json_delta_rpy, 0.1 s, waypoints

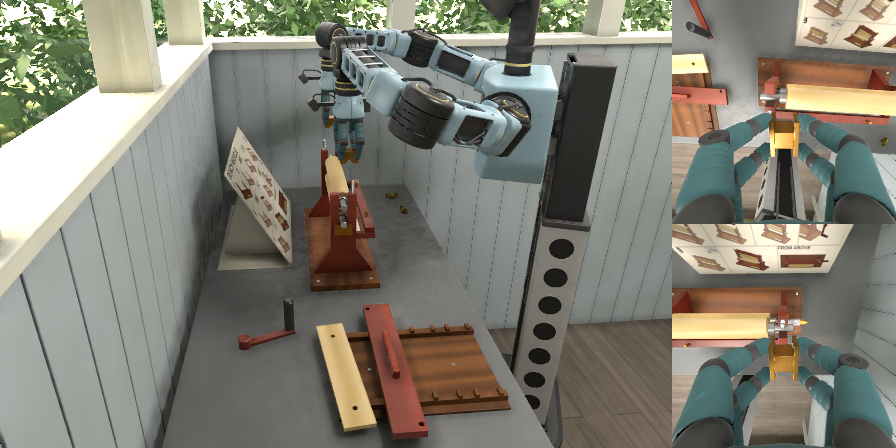R 531 -42 320, 0 1 -100, 39 -92 -1, 23, tips 19 -20 130, 19 20 131, -19 20 131, -19 -20 130. L 403 237 321, 0 0 -100, 44 -90 0, 23, tips 19 20 130, 19 -19 130, -19 -19 130, -19 20 130. Base. Camera 79 1365 705, 27 -86 -44, -95 -30 0

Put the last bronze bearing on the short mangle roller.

{"right": {"position": {"x": 2.0, "y": 4.7, "z": -18.5}, "rotation": {"roll": -0.2, "pitch": 0.0, "yaw": -0.3}, "grip": 0.08, "thumb": {"thumb_x": 0.0, "thumb_y": 22.1, "thumb_z": -10.0}, "index": {"index_x": 0.0, "index_y": -36.0, "index_z": -21.0}, "middle": {"middle_x": 0.0, "middle_y": -36.0, "middle_z": -21.0}, "ring": {"ring_x": 0.0, "ring_y": 36.0, "ring_z": -20.9}}, "left": {"position": {"x": 1.9, "y": 20.9, "z": -10.5}, "rotation": {"roll": -0.2, "pitch": 0.0, "yaw": 0.0}, "grip": 0.07, "thumb": {"thumb_x": 0.0, "thumb_y": -22.3, "thumb_z": -9.2}, "index": {"index_x": 0.0, "index_y": 36.8, "index_z": -22.9}, "middle": {"middle_x": 0.0, "middle_y": 35.8, "middle_z": -21.8}, "ring": {"ring_x": 0.0, "ring_y": -36.0, "ring_z": -19.9}}, "base": {"forward": 0.2, "left": 0.4, "turn_left": 0.0}}
